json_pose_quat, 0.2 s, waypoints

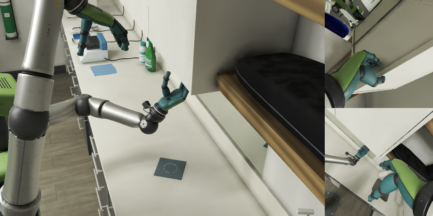R 359 -152 1666, 0 0 -100, 100 0 0, 96, tips 15 -12 123, 21 106 124, 4 106 125, -13 107 122, -28 104 102. L 668 -21 1458, 1 0 100, -99 17 1, 38, tips 15 -21 124, 21 -73 125, 4 -74 125, -12 -74 122, -27 -76 109. Camera 70 -1073 2072, 39 75 -53, 89 -45 1
{"right": {"position": [0.359, -0.152, 1.666], "rotation": [0.001, 0.707, 0.707, 0.001], "gripper": 0.096, "thumb": [0.015, -0.012, 0.123], "index": [0.021, 0.106, 0.124], "middle": [0.004, 0.106, 0.125], "ring": [-0.013, 0.107, 0.122], "little": [-0.028, 0.104, 0.102]}, "left": {"position": [0.668, -0.021, 1.458], "rotation": [0.763, 0.003, 0.002, 0.646], "gripper": 0.038, "thumb": [0.015, -0.021, 0.124], "index": [0.021, -0.073, 0.125], "middle": [0.004, -0.074, 0.125], "ring": [-0.012, -0.074, 0.122], "little": [-0.027, -0.076, 0.109]}}

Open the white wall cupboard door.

{"left": {"position": [0.667, -0.020, 1.459], "rotation": [0.763, 0.004, 0.002, 0.646], "thumb": [0.015, -0.020, 0.124], "index": [0.021, -0.073, 0.126]}}
